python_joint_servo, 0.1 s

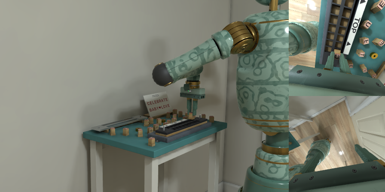R joints 41 88 -10 115 161 -150 89, 339 -458 342, 0 0 -100, 0 -100 0, 110. L joints 57 46 -76 125 97 -114 34, 347 174 74, 0 1 -100, 98 20 0, 17. Torso joints 348. Base. Camera -804 1380 438, 77 -61 -17, -62 -78 1
right.servo_j([0.718, 1.535, -0.166, 2.005, 2.814, -2.618, 1.557])
right.gripper.move(0.110)
left.servo_j([0.991, 0.796, -1.318, 2.181, 1.696, -1.994, 0.598])
left.gripper.move(0.017)
torso.move(0.348)
base.move(0.000, 0.000, 0.000)

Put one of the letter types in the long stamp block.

left.servo_j([0.974, 0.795, -1.318, 2.172, 1.672, -1.980, 0.582])
left.gripper.move(0.000)
